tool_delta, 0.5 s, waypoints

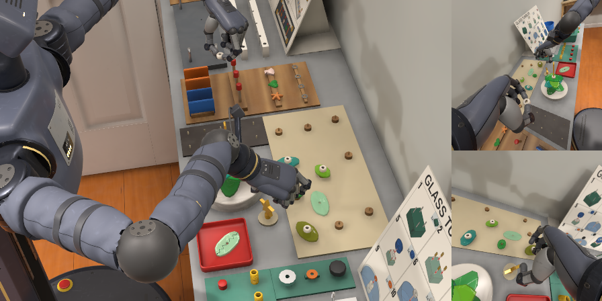R 28 1097 998, 3 97 25, 99 1 -14, 30, tips 16 16 107, 16 78 108, 6 43 74, -10 40 66, -21 39 60. L -86 955 1283, -21 94 -26, -78 0 62, 4, tips 18 -33 106, 19 -60 108, 7 -44 67, -10 -41 60, -21 -41 54. Camera 2012, -5 69 72, 100 8 0

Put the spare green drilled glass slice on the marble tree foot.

R540578551508501466501t500500500i500501499m500500500r500500500l500500499 L500500500500500500498t500499499i500503499m500500500r500500500l500500499
